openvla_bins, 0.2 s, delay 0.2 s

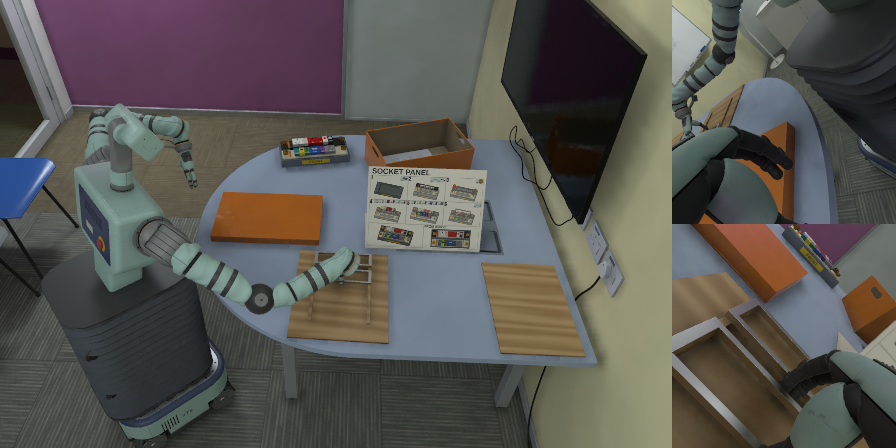R 21 175 1855, -2 72 69, 7 -69 72, 52, tips 13 7 105, 20 71 105, 5 71 105. L -557 -166 2051, -1 73 68, -49 -60 63, 54, tips 13 -6 104, 20 -72 106, 5 -73 105. Base. Camera 1419, 2 -73 -68

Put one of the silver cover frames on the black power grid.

128 113 114 128 128 128 116 128 128 128 128 128 128 128 128 128 128 128 128 128 128 128 169 128 128 128 128 128 128 128 128 128 128 128 128
